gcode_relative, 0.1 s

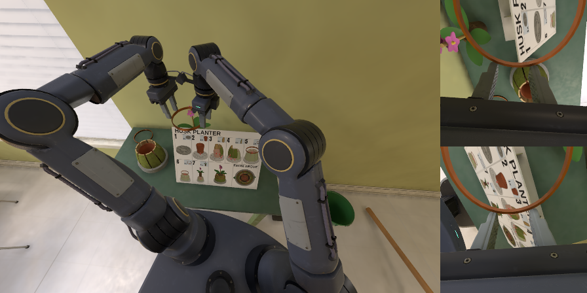R 423 227 344, 0 8 -100, 100 0 0, 41. L 420 378 344, 0 -7 -100, -100 -2 0, 40. Base. Camera 44 23 736, 57 22 -80, 35 -94 0

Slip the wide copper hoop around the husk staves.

T1 G91 G1 X0.1 Y1.3 Z-0.3 A0.0 B0.0 C0.0 S40.3
T2 G91 G1 X-0.1 Y1.2 Z-0.3 A0.0 B0.0 C0.0 S40.0
M100 (base) -5.4 18.4 0.0
